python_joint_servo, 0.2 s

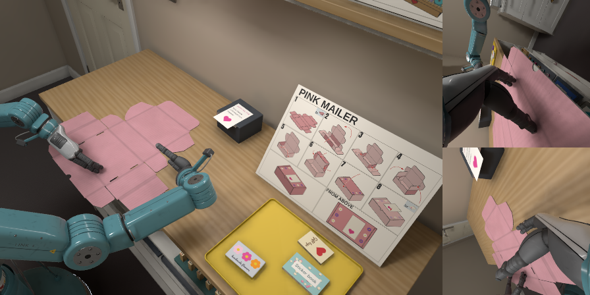R joints 49 18 7 57 74 -96 69, 597 -211 912, -5 99 13, 42 14 -90, 96, tips 15 -12 123, 21 106 124, 4 106 125. L joints 38 27 -54 121 35 -65 -33, 436 9 835, 50 -2 -87, 0 100 -3, 96, tips 15 12 123, 21 -106 124, 4 -106 126. Torso joints 264. Base. Camera 240 -815 1630, 49 51 -71, 72 -69 0
right.servo_j([0.851, 0.318, 0.123, 0.999, 1.289, -1.672, 1.205])
right.gripper.move(0.096)
right.move_thumb(0.015, -0.012, 0.123)
right.move_index(0.021, 0.106, 0.124)
right.move_middle(0.004, 0.106, 0.125)
left.servo_j([0.667, 0.463, -0.942, 2.109, 0.602, -1.135, -0.574])
left.gripper.move(0.096)
left.move_thumb(0.015, 0.012, 0.123)
left.move_index(0.021, -0.106, 0.124)
left.move_middle(0.004, -0.106, 0.126)
torso.move(0.264)
base.move(0.000, 0.000, 0.000)

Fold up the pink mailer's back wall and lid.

right.servo_j([0.852, 0.318, 0.123, 0.999, 1.288, -1.671, 1.205])
left.servo_j([0.648, 0.469, -0.951, 2.087, 0.591, -1.099, -0.588])
